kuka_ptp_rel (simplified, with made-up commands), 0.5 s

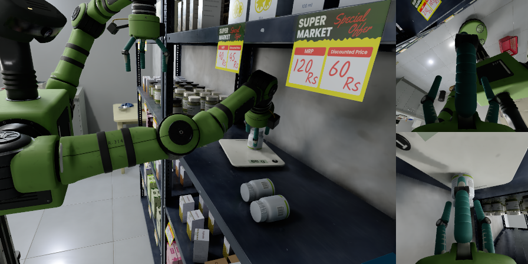R joints 89 -1 -33 32 -124 85 -60, 702 -8 72, 35 47 -81, -94 19 -30, 59. L joints 158 18 -113 82 -28 104 -122, 344 67 269, 0 0 -100, 0 -100 0, 102. Torso joints 848. Camera 249 -666 341, 32 89 -33, 94 -33 5

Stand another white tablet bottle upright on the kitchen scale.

R: PTP_REL {A1 -4.69, A2 5.40, A3 -1.07, A4 18.37, A5 -1.82, A6 5.70, A7 3.40}
L: PTP_REL {A1 -0.01, A2 -0.10, A3 -0.04, A4 -0.07, A5 0.03, A6 -0.02, A7 -0.02}
